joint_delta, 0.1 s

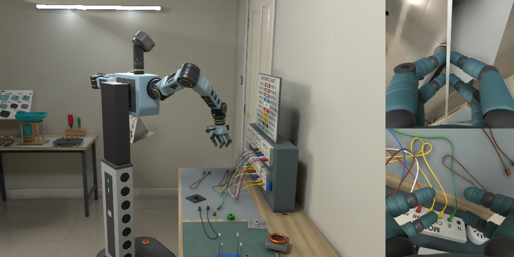R joints 25 114 -58 126 -92 49 122, 304 -449 221, 8 -3 -100, 18 98 -1, 31, tips 19 -24 109, 19 23 109, -19 24 109, -19 -24 109. L joints 93 111 -85 113 -87 112 2, 247 519 360, -25 0 -97, 97 0 -25, 0, tips 19 4 129, 19 -9 129, -19 -9 130, -19 3 129. Torso joints 845. Base. Camera -917 -1800 713, 59 78 -21, 80 -60 1

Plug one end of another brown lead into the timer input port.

R463354560496388568494500t500500500i500500500m500499500r500500500 L500500501501500502501500t499482490i500533475m500538469r501466473 B500500500
